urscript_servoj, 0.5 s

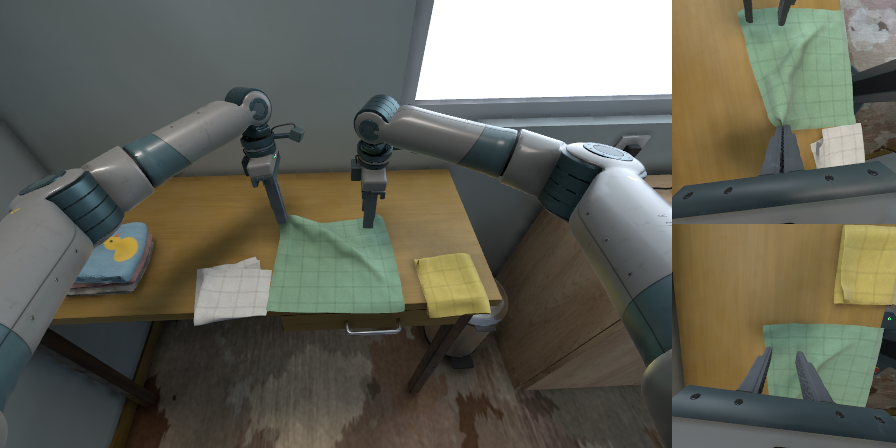R joints 74 23 -82 84 75 -90 -27, 668 -108 902, 1 0 -100, -100 7 -1, 44. L joints 71 19 -72 68 84 -97 -42, 668 99 908, -24 -14 -96, -97 -1 24, 2. Torso joints 766. Base. Head -3 49. Camera 136 -4 1488, 65 -3 -76, -5 -100 0
servoj([1.2927, 0.4084, -1.4341, 1.4595, 1.3032, -1.5626, -0.4675]) # right
rq_move(168) # right
servoj([1.2306, 0.3375, -1.2506, 1.1836, 1.4715, -1.6930, -0.7378]) # left
rq_move(251) # left
set_torso([0.766])
set_base([0.000, 0.000, 0.0000])
set_head([-0.0504, 0.8508])

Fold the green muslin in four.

servoj([1.2661, 0.4364, -1.4460, 1.3802, 1.2868, -1.5056, -0.6735]) # right
rq_move(180) # right
rq_move(255) # left
